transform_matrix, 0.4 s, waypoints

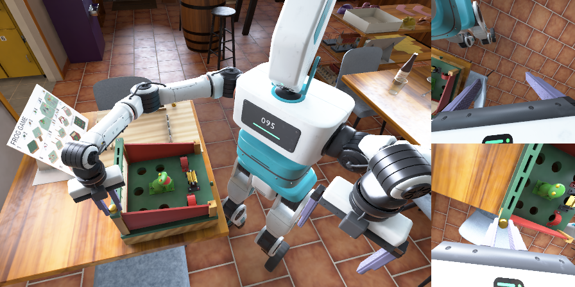R 602 -218 247, 0 0 -100, -95 32 0, 27. L 319 304 419, 0 0 -100, 0 100 0, 128. Base. Camera 647 256 939, -50 -47 -73, -70 71 2
right matrix: -0.325 -0.946 -0.003 0.602 -0.946 0.325 0.000 -0.218 0.001 0.003 -1.000 0.247; gripper: 0.027
left matrix: -1.000 0.000 0.000 0.319 0.000 1.000 0.000 0.304 0.000 0.000 -1.000 0.419; gripper: 0.128
base: 0.000 0.000 0.000

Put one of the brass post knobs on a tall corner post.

right matrix: -0.661 -0.750 -0.002 0.603 -0.750 0.661 0.000 -0.218 0.002 0.001 -1.000 0.246; gripper: 0.042
left matrix: -1.000 0.000 0.001 0.319 0.000 1.000 0.000 0.304 -0.001 0.000 -1.000 0.419
